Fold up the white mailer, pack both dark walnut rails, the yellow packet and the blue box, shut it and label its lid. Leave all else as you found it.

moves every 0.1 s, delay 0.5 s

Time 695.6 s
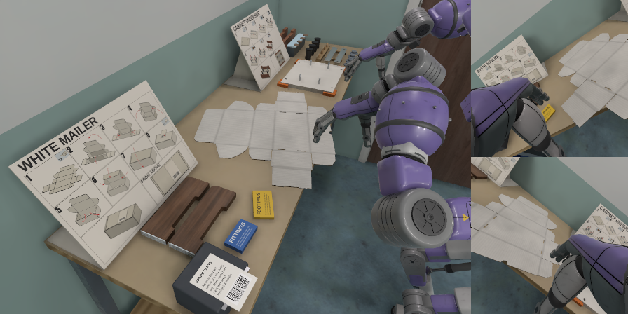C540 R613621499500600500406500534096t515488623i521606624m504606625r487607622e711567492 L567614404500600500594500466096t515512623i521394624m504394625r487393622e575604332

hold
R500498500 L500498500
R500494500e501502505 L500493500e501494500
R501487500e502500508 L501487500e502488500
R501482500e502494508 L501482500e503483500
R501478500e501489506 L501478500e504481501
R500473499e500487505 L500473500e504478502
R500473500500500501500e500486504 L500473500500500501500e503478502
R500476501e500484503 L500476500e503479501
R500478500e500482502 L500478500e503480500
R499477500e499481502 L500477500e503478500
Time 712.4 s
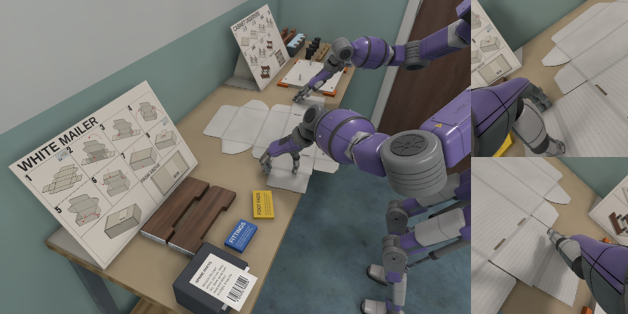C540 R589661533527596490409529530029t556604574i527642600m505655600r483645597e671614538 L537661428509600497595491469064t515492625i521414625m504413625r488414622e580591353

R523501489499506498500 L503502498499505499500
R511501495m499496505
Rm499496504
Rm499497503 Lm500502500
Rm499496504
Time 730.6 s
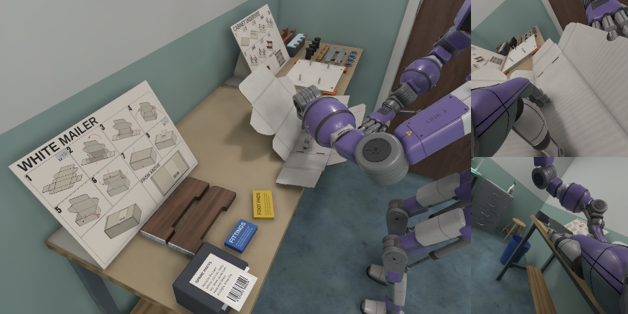C540 R619667473465589472430455445029t555604574i527644597m504653602r485643599e702603544 L565660469499600500468500405096t514509624i521399626m502398626r487398622e581611380

R479514510504504492500r491502497 Lt501501500m500499501
Rr491501498 Lt501503500i500499500
R496504504501502497500r490501498 Lt501504500m501498501
R497504503m500501500r489500499 Lt501505499i500498499
Rm500501500r489499501
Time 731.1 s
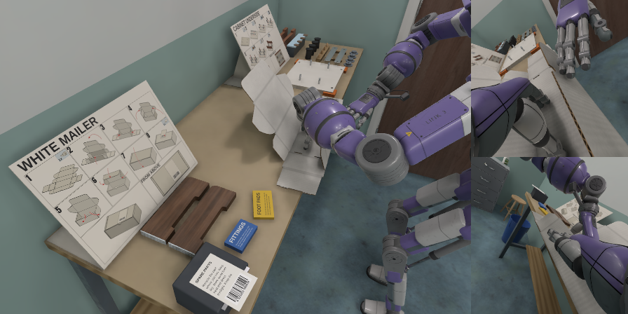C540 R605661480481597488418477448029t555604574i527644597m504653601r487645596e680594551 L565661469500600500468500405081t514498626i520403627m504402625r487398622e582612380

Rm500500501r489497503
Rm500499502
Rr490495505
Rm499500500r490495505 Lt501502499i501496499
Rr490494506 Lt501503499
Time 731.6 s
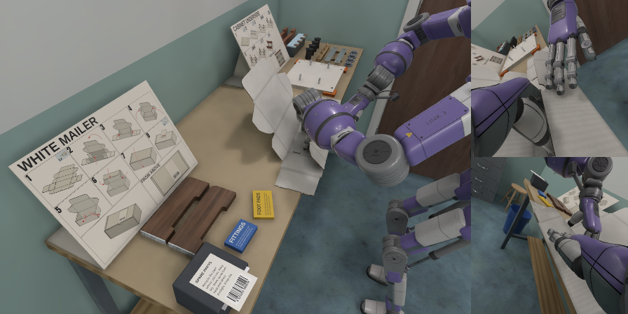C540 R600664482486599492415484449030t555604574i527644597m505654601r484650590e674595551 L564661469499600501468500405084t514501626i520402626m502402625r487398622e582612379

Rm499499501r490493507
R498503503500502497500m499500499r490493507
R507497499499501499500m499500500r490493507
R518490495497500502500m500501498r491493507
R527488491496499503500m500503496r494493507 Lt500501500
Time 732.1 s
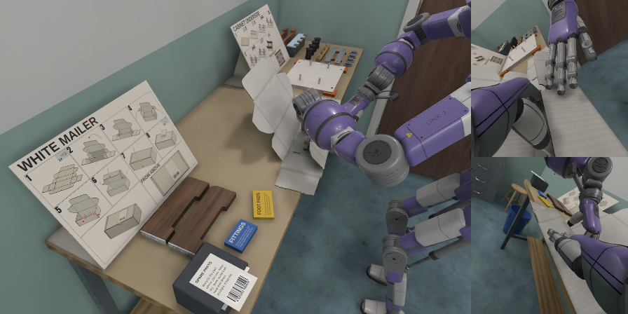C540 R600664482485599492416483449030t555604574i527644597m505654602r483650591e675595551 L564662469500600501468501405086t514503625i520403627m503402625r487398622e582612379

R530490488496499504500r499493507 Li500497499
R531497486497499503500r501494506 Lt500501500m501497500
R531503485498500502500m501503496r502496504
R531509484499501501500r504502499
R529512485500503500500r507506496
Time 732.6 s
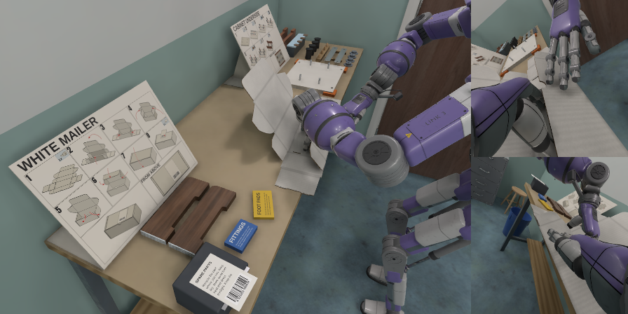C540 R603662481483598490417480448029t555604574i527644597m504651605r475645596e678594551 L564662469500600501468501405089t515505625i521401626m503402625r487398622e582612379

R519509490m500503496r506506495
Rr504504496
R500501499
hold
hold
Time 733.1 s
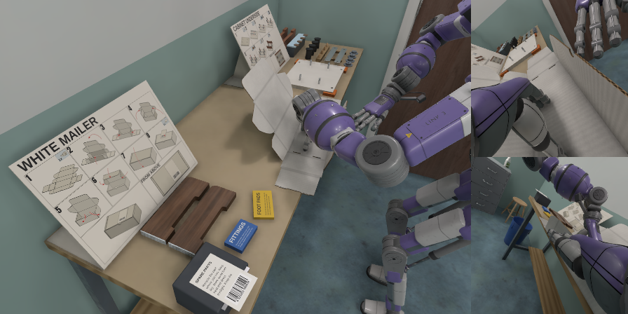C540 R619660473478596486418474449028t555604574i527644597m504651605r476638604e693597550 L564662469500600501468501405090t515506625i521401626m503401625r487398622e582612379

Re505502498
Re513507493
Re518511490
Re520513488
Re520513486
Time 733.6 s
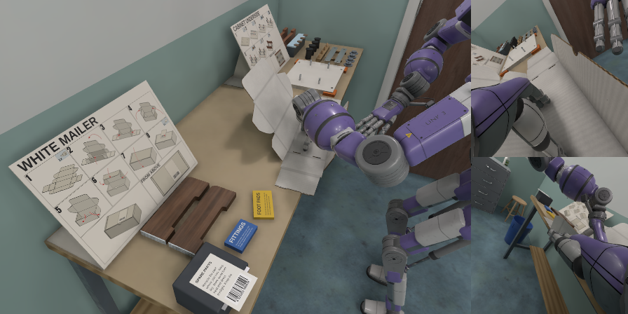C540 R624663471478597487417474450028t555604574i527644597m505651605r482645598e696599548 L564662469500600501468501405090t515506625i521401626m503401624r487398622e582612379

Re521514484
Re520514483
Re520514481
Re521515478
Re521516475
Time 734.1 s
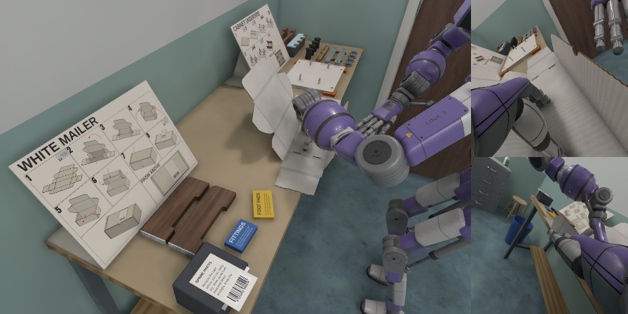C540 R624663471478597486417474450028t555604574i527644597m505651605r482645598e702603544 L564662469500600501468501405090t515506625i521401626m503401624r487398622e582612379

Re521517472
Re520518469
Re519518465
Re519519460
Re516519455
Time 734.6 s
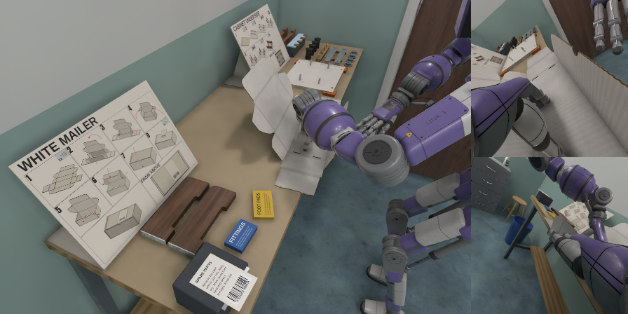C540 R624663471478597486417474450028t555604574i527644597m505651605r482645598e712610535 L564662469500600501468501405090t515506625i521401626m503401624r487398622e582612379

Re514520450
Re510518445
Re506517441
Re501515438
Re495514436
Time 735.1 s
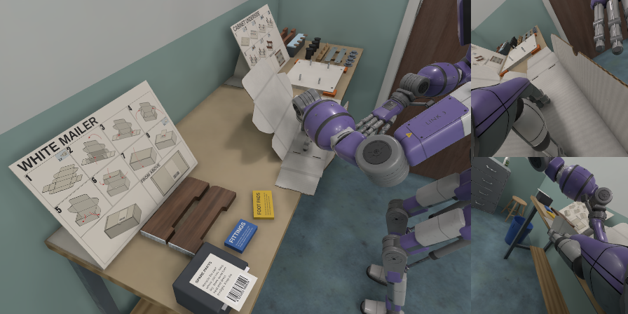C540 R624663471478597486417474450028t555604574i527644597m505651605r482645598e722619519 L564662469500600501468501405090t515506625i521401626m503401624r487398622e582612379

Re492509448
hold
hold
hold
hold
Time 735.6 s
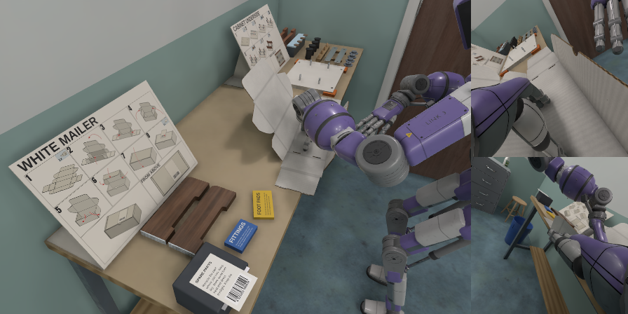C540 R624663471478596486417474450028t555604574i527644597m505651605r482645598e726628491 L564662469500600501468501405090t515506625i521401626m503401624r487398622e582612379

R510495520496504497500e506496509
R520490541491508494500e513492520
R526487553489511492500e516488526
R525487552489511492500e514488526
R522488547489511493500e511490522
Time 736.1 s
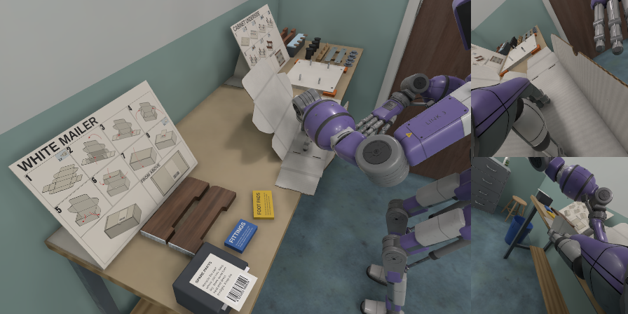C540 R624663471478597487417474450028t555604574i527644597m505651605r482645598e724630478 L564662469500600501468501405090t515506625i521401626m503401624r487398622e582612379

R517490542488512493500e506493518
R509491534487513494500
R501493526486513495500
R498494522485514495500
R498493521485514495500
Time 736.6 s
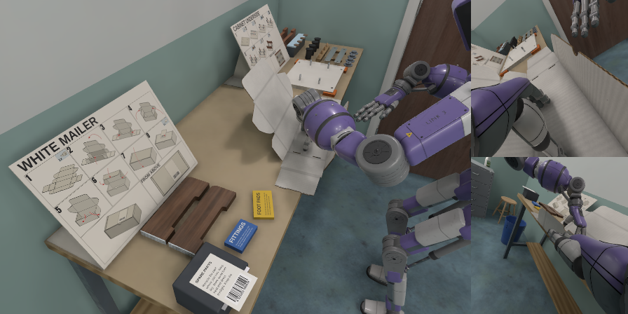C540 R633658489484596476409476465028t555604574i527644597m505651605r482645598e730626486 L564662469500600501468501405090t515506625i521401626m503401624r487398622e582612379

R499493522485514495500
R498494521486514495500
R493495520486514497500
R486497518486514499500
R478499516486515501500
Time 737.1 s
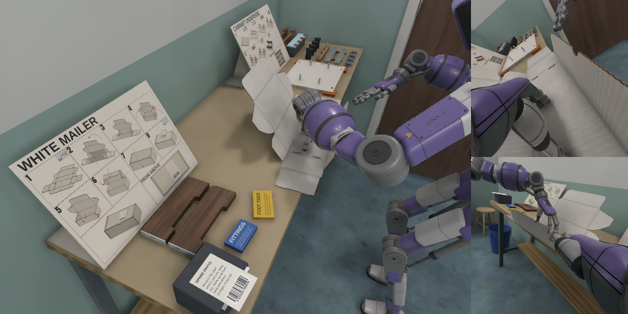C540 R637653504486589457402480491028t555604574i527644597m505651605r482645598e730624493 L564662469500600501468501405090t515506625i521401626m503401624r487398622e582612379

R473501515486515503500e478515495
R470501514487515504500
R469502513487516504500
R469501513488516504500
R469502513487516504500
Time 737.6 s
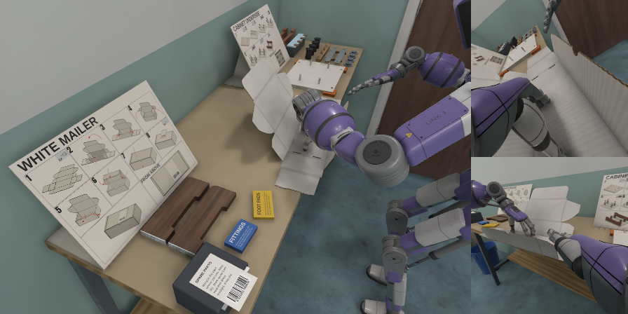C540 R634650514478577440403488520028t555604574i527644597m505651605r482645598e727626496 L564662469500600501468501405090t515506625i521401626m503401624r487398622e582612379

R469502513487516504500
R470502513488516504500
R469501513488516504500e482507495
R471502512488515504500e490503502
R482501507492509503500e496501503
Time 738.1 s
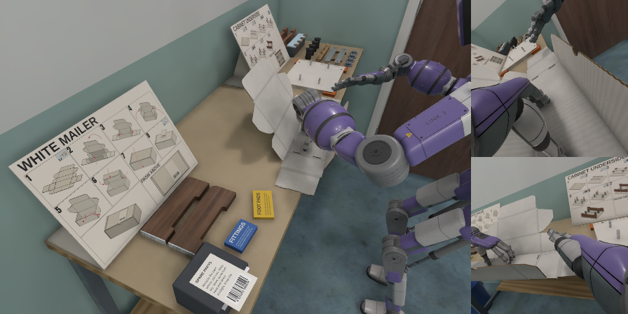C540 R619649521456559432413491548028t555604574i527644597m505651605r482645598e715633493 L564662469500600501468501405090t515506625i521401626m503401624r487398622e582612379

Re499500501
R499500501500501500500
hold
hold
R500500500m500502498
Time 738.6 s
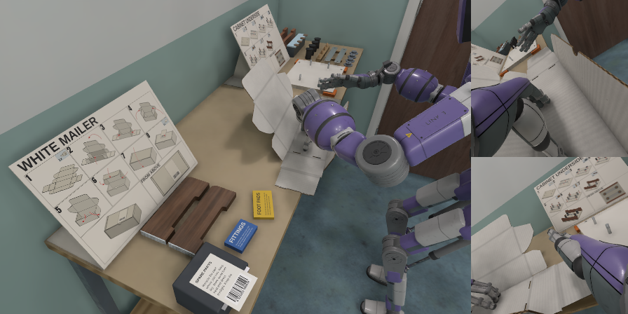C540 R602649527435539435429499571028t555604574i527644597m505651605r482645598e705637491 L564662469500600501468501405090t515506625i521401626m503401624r487398622e582612379

Rt514491503i499498502m500499500
Rt530463517i497494506m500494503r501498501
Rt523429533i495489508m500487504r503497502
Rt489403538i496492506m499484502r504490505
Rt443398521i497492505m499486500r504491504
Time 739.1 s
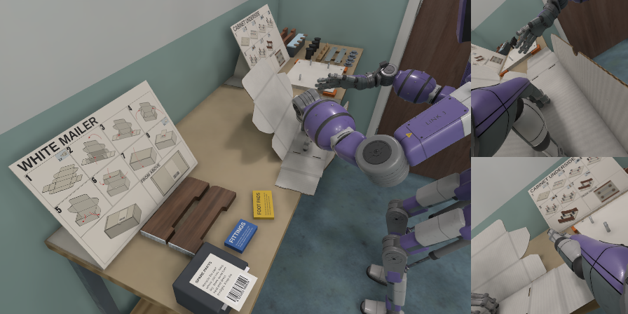C540 R600649528432537437432500573028t555604574i527644597m505651605r482645598e705638491 L564662469500600501468501405090t515506625i521401626m503401624r487398622e582612379

Rt439427502i499496502
Rt457462492m500497499r501496501
Rt481483490
Rt492493494
hold
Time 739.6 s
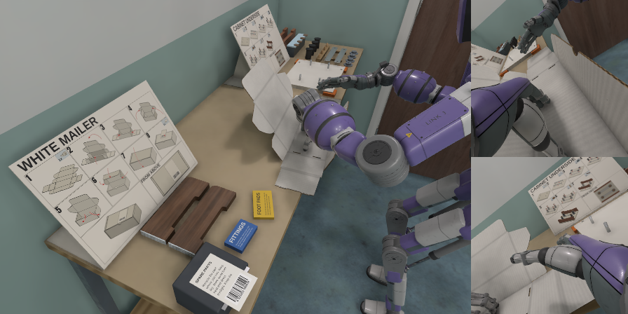C540 R600649528432537437432500573096t573522613i522633605m504635609r486637602e705638491 L564662469500600501468501405090t515506625i521401626m503401624r487398622e582612379

Rt498499498
Re513493514
Re524486529
Re528480537
Re525477538
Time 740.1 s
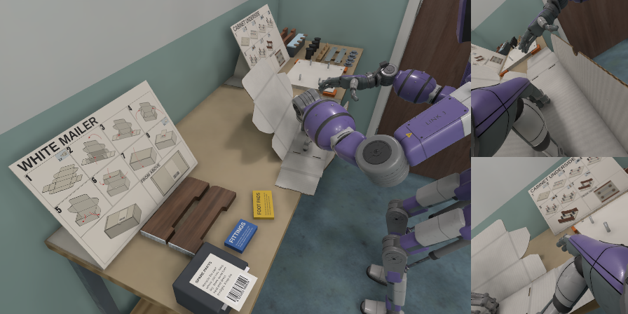C540 R600649528432537437432500573096t517465608i521630607m504630608r487631604e705638491 L564662469500600501468501405090t515506625i521401626m503401624r487398622e582612379

Re520475538
Re516474537
Re511474536
Re508474534
Re504476530
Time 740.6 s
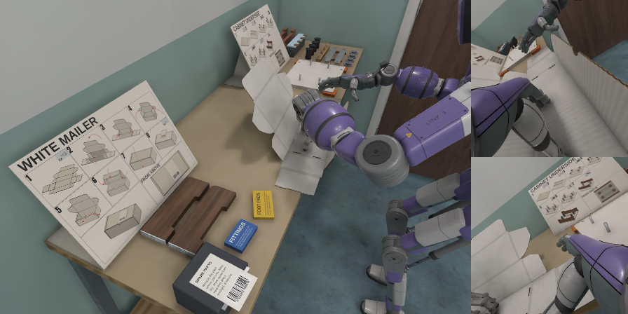C540 R600649528432537437432500573096t515464606i521630607m504630608r487631604e712633501 L564662469500600501468501405090t515506625i521401626m503401624r487398622e582612379

R500500500e501478526
Re500481521
R498503499e498491512
R493508495499502501500e494505500
R489513492499503502500
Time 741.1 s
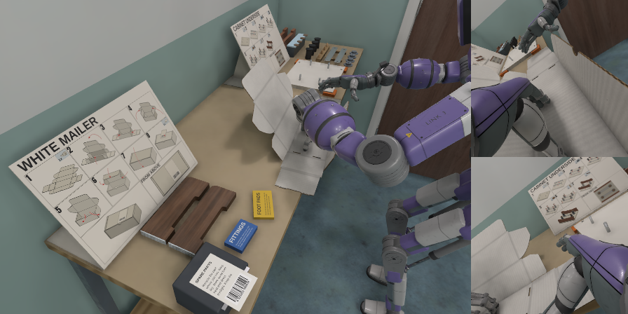C540 R600649528432537437432500573096t515464606i521630607m504630608r487631604e720620520 L564662469500600501468501405090t515506625i521401626m503401624r487398622e582612379

R487515490498504502500
R485514494499504501500
R479507503499504501500
R472502511500504500500
R468500511500506500500
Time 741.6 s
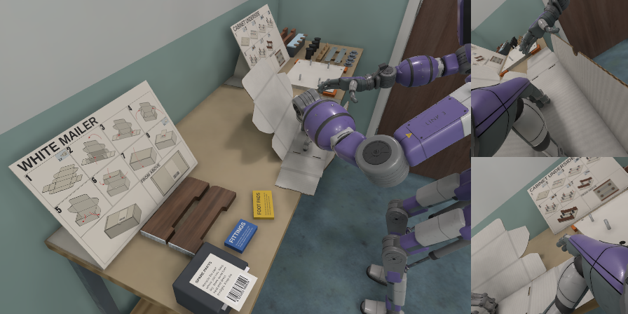C540 R599651527431536437433500574096t515464606i521630607m504630608r487631604e719613528 L564662469500600501468501405090t515506625i521401626m503401624r487398622e582612379

R468499505500509500500e466484531
R473500494500514500500t500501501e468486524
R481501485501516499500e474495513
R493502476501515499500t501501502e485506499
R503502472500512499500e496512490
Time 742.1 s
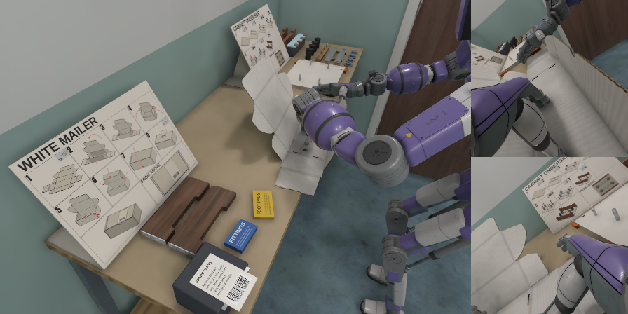C540 R588655527426534442438500578096t515463605i521630607m504630608r487631604e711619527 L564662469499600501468501405090t515506625i521401626m503401624r487398622e582612379

R511501472500510500500e504512487
R516502474500508500500e509511486
R519502475500506500500
R517501479499505500500
Rt500499499
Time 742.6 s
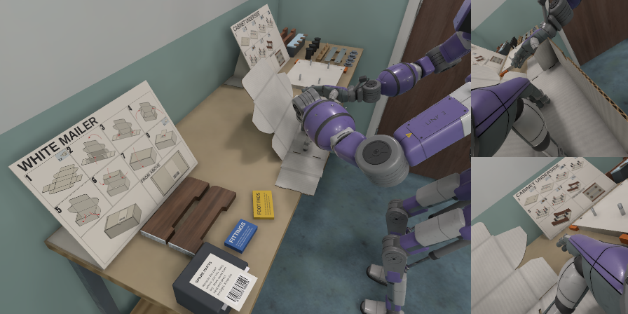C540 R578655522415534460458499591096t515464606i521630607m504630608r487631604e697616536 L564662469500600501468501405090t515506625i521401626m503401624r487398622e582612379

R503500496t499499498
Rt499498498
Rt499498498
Rt499498498
hold
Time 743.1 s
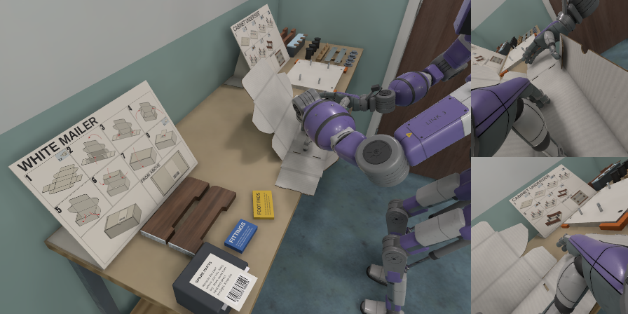C540 R585656511411534470468500595096t516465608i521630607m504630608r487631604e701620530 L564662469500600501468501405090t515506625i521401626m503401624r487398622e582612379

hold
hold
hold
R498500503500499500500
R492500511500496500500
R487499518501493500500
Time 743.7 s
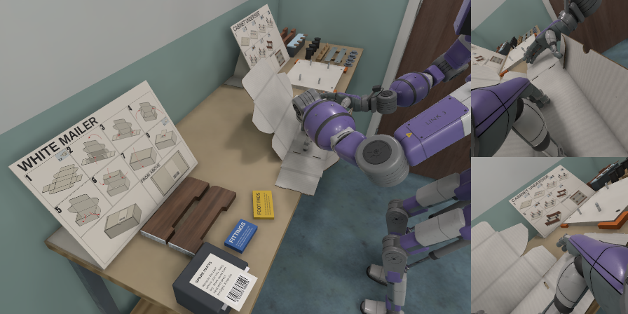C540 R586656510411534471469500595096t515464606i521630607m504630608r487631604e701621529 L564662469500600501468501405090t515506625i521401626m503401624r487398622e582612379

R486499521500491500500t499499499
R489499522500489500500
R493500522500488500500
R495500520500486500500t500500501
R491499516500484501500
R486499510500482501500
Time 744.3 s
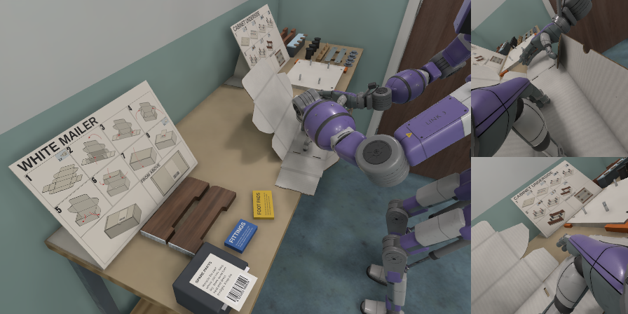C540 R583656515413534465463500593096t515463605i521630607m504630608r487631604e700619532 L564662469500600501468501405090t515506625i521401626m503401624r487398622e582612379

R484501508501482499500
R488503507501483498500
R495504501500484499500
R500503495499484500500
R501502492500484500500
